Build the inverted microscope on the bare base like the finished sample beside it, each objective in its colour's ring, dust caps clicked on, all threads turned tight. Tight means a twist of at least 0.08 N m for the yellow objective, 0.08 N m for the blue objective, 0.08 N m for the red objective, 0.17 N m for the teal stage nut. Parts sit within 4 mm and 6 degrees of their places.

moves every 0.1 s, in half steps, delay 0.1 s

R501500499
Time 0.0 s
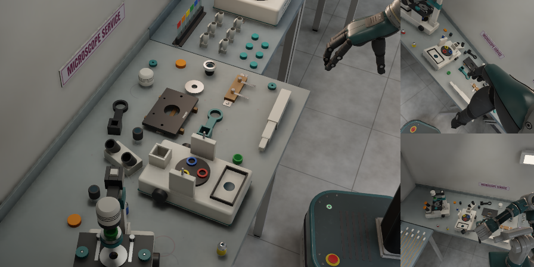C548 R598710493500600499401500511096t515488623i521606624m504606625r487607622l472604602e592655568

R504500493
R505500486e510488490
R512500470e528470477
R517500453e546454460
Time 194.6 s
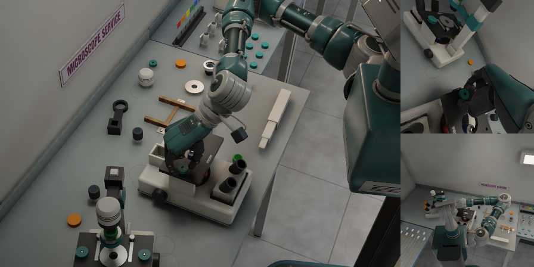C548 R503759459498600501406499465016t515525624i518566625m507545569r490542562l478541556e542703549

Rt491508500i508493500
Rt501511500i500490499
Rt510515498i493485496
Rt513517497i491483494
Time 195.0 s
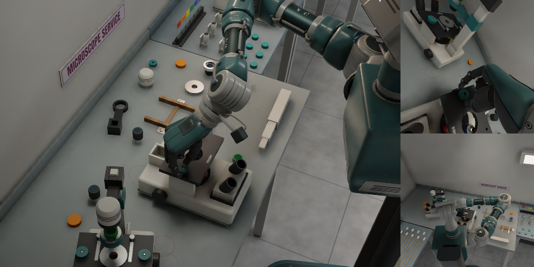C548 R502759459498600501406499465003t502533624i530558625m506545569r490542562l478541556e542703549

Rt515511498i492486495
Ri493486494
Rt515513496i493485493
Rt515515495
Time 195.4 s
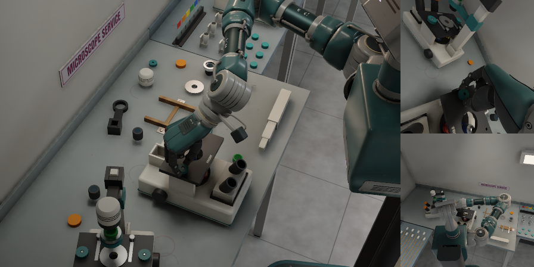C548 R502759459498600501406498465004t505533625i527558626m506545569r490542562l478541556e542703549

Rt515516494i494484492
Rt514517494i494483493
Rt513518494
Rt510520493
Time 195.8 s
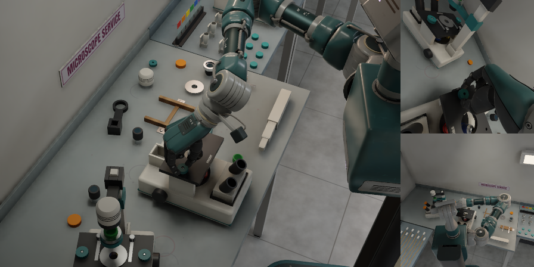C548 R502759459498600501406499465008t512530625i522561626m506545569r490542562l478541556e542703549

hold
Rt501499499i497501499
Rt501496499i497504499
Rt500496500
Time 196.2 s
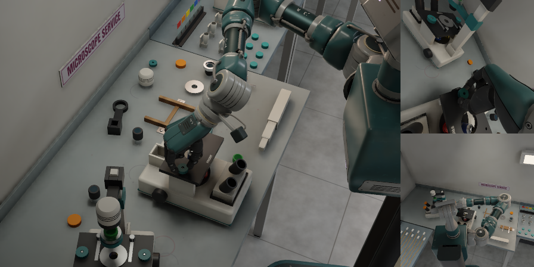C548 R502759460498600501406499465010t517529625i517563626m507545569r490542562l478541556e543703549

Rt496498500i504502500
Rt489501500i511499500
Rt485505500i514495500
Rt488507500i512494500
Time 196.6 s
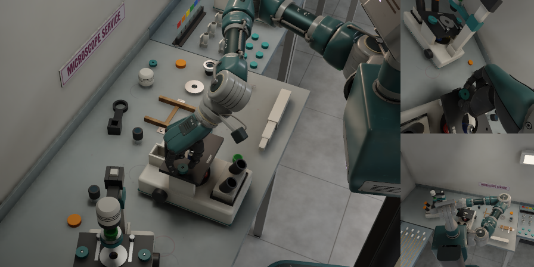C548 R503759459498600501406499465015t512525624i521566625m507545569r490542562l478541556e542703549

Rt497509499i504492499
Rt507513498i495487497
Rt512516497i490483494
Rt515511499i492487496
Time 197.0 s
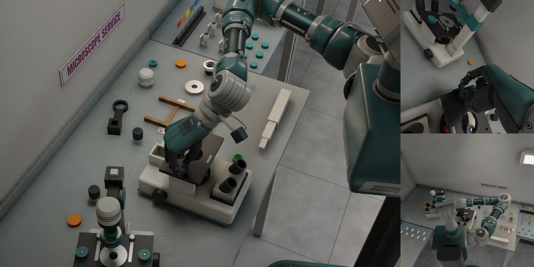C548 R502759459498600501406499465001t503534624i530556625m506545569r490542562l478541556e542703549

Rt514511498
Rt514512497i494487494
Rt513514496i494486493
Rt513515495i494485493
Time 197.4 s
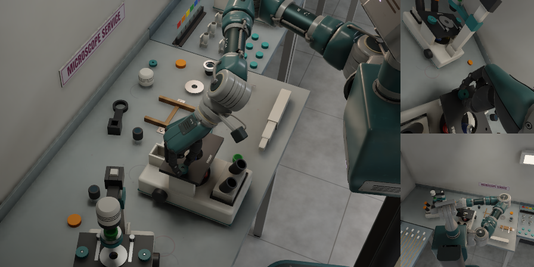C548 R502759459498600501406498465004t507532625i526558626m507545569r490542562l478541556e542703549

Rt512517494i494484493
Rt512518493
Rt511519493
Ri499482493
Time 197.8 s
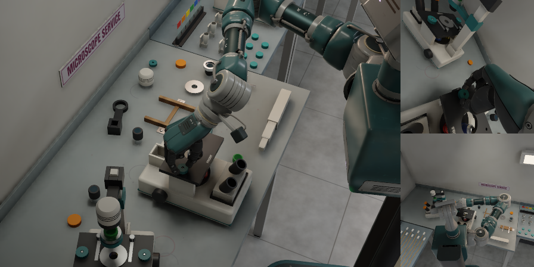C548 R502759459498600501406499465008t513529625i520561626m506545569r490542562l478541556e542703549

Rt503500500i497501500
Rt501497500i497503500
Rt501496500i499504500
Rt498497499i502503499
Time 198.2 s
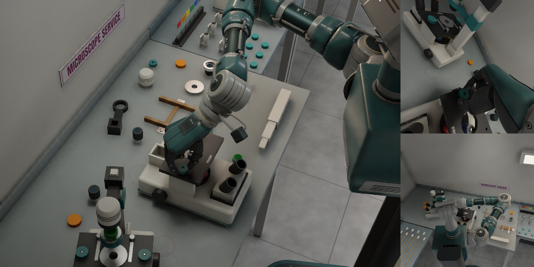C548 R502759459498600501406499465012t517527625i516564626m507545569r490542562l478541556e542703549

Rt491500500i508501500
R501500499t486504500i513497500
Rt486507500i513494500
Rt493508499i507492499
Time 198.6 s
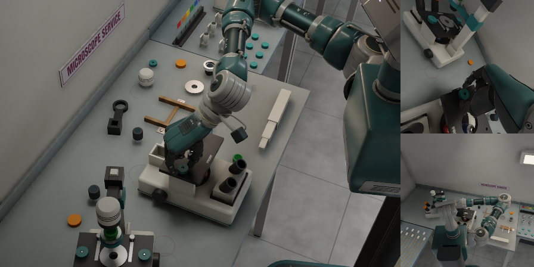C548 R502759459498600501406499465014t509526625i524565626m507545569r490542562l478541556e542703549

Rt503511499i498489498
Rt511515498i492484496
Rt513516497i491483494
Rt515511498i493487495
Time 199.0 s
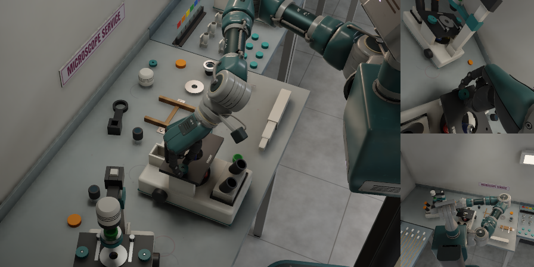C548 R502759459498600501406499465002t504534624i529557625m506545569r490542562l478541556e542703549

Ri493487494
Rt515513496
Rt514514495i493485493
Rt514516494
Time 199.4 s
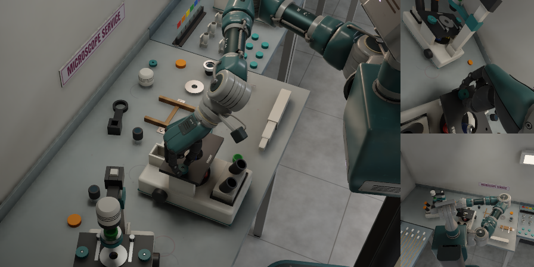C548 R502759459498600501406498465004t507532625i527558626m506545569r490542562l478541556e542703549

Ri494484493
Rt513518494i495483493
Rt512519493
Rt510520493i498481493
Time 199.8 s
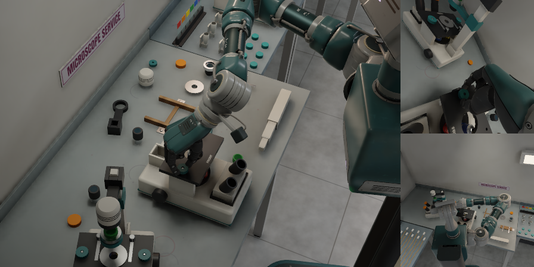C548 R502759459498600501406498465009t512529625i521561626m506545569r490542562l478541556e542703549

Rt504499499i497502499
Rt502496499i497505499
Rt500497500i500504500
Rt495499500i506502500
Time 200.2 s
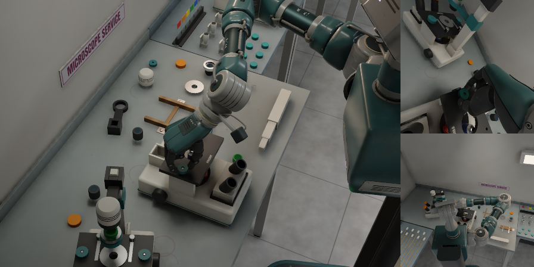C548 R502759459498600501406499465013t517527624i515564625m507545569r490542562l478541556e542703549

Rt488502500i512498500
Rt485506500i514494500
Rt489508500i509493500
Rt499510500i501491499
